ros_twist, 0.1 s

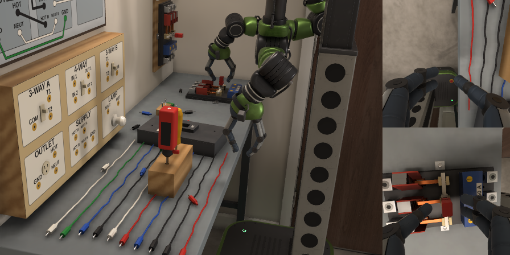R 310 -200 935, -10 -19 -98, -99 -2 11, 45, tips 0 -31 145, 12 31 146, -12 31 147. L 109 510 952, 0 5 -100, 99 -13 -1, 25, tips 0 21 146, 12 -20 147, -12 -21 147. Base. Camera -35 1703 1492, 22 -90 -38, -97 -25 4

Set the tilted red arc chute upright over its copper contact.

right_twist: {linear: {x: 0.010, y: -0.004, z: 0.079}, angular: {x: 0.00, y: 0.00, z: 0.00}}
right_gripper: {position: 0.046}
right_thumb: {thumb_x: 0.000, thumb_y: 0.000, thumb_z: 0.000}
right_index: {index_x: 0.000, index_y: 0.000, index_z: 0.000}
right_middle: {middle_x: 0.000, middle_y: 0.000, middle_z: 0.000}
left_twist: {linear: {x: 0.000, y: 0.000, z: 0.000}, angular: {x: 0.00, y: 0.00, z: 0.00}}
left_gripper: {position: 0.025}
left_thumb: {thumb_x: 0.000, thumb_y: 0.000, thumb_z: 0.000}
left_index: {index_x: 0.000, index_y: 0.000, index_z: 0.000}
left_middle: {middle_x: 0.000, middle_y: 0.000, middle_z: 0.000}
cmd_vel: {linear: {x: 0.000, y: 0.000}, angular: {z: 0.00}}
